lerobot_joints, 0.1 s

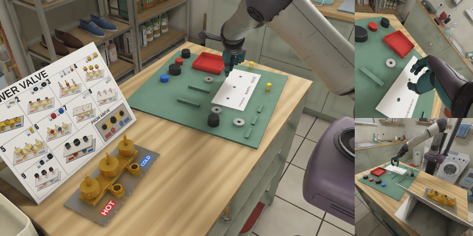R joints -15 53 -49 95 15 23 45, 560 -254 960, -1 0 -100, 33 -94 0, 28, tips 15 25 124, 23 69 125, 6 69 125, -10 40 66, -22 39 59. Torso joints 742. Base. Camera 115 682 1577, 45 -62 -64, -81 -59 0
{"j1.pos": -14.9, "j2.pos": 52.8, "j3.pos": -48.7, "j4.pos": 95.0, "j5.pos": 15.4, "j6.pos": 22.6, "j7.pos": 45.0, "grip.pos": 30, "thumb_x.pos": 14.5, "thumb_y.pos": 25.2, "thumb_z.pos": 124.4, "index_x.pos": 23.3, "index_y.pos": 68.6, "index_z.pos": 125.0, "middle_x.pos": 6.0, "middle_y.pos": 68.6, "middle_z.pos": 125.3, "ring_x.pos": -10.0, "ring_y.pos": 39.9, "ring_z.pos": 66.1, "little_x.pos": -21.5, "little_y.pos": 39.0, "little_z.pos": 59.5, "t1.pos": 742.1, "forward.pos": 0.0, "left.pos": 0.0, "turn_left.pos": 0.0}

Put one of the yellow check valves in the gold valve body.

{"j1.pos": -2.8, "j2.pos": 53.7, "j3.pos": -43.5, "j4.pos": 90.1, "j5.pos": 15.4, "j6.pos": 20.3, "j7.pos": 38.5, "grip.pos": 29, "thumb_x.pos": 14.7, "thumb_y.pos": 25.1, "thumb_z.pos": 124.5, "index_x.pos": 23.3, "index_y.pos": 68.6, "index_z.pos": 125.0, "middle_x.pos": 6.0, "middle_y.pos": 68.8, "middle_z.pos": 125.4, "ring_x.pos": -10.1, "ring_y.pos": 40.3, "ring_z.pos": 66.6, "little_x.pos": -21.2, "little_y.pos": 39.3, "little_z.pos": 60.0, "t1.pos": 742.1, "forward.pos": 0.0, "left.pos": 0.0, "turn_left.pos": 0.0}
